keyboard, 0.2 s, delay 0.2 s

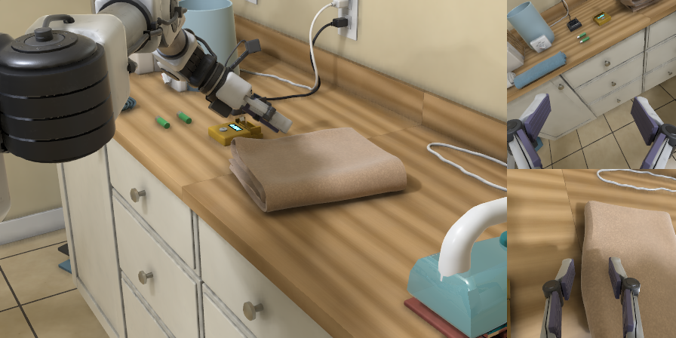R 35 520 1334, 80 60 1, 27 -33 -90, 44. L -619 393 1358, 85 45 27, 11 35 -93, 96. Camera 1428, -1 42 91, 100 2 0

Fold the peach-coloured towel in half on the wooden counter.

R> a13 r36 s13 i4 q1 j2 z25
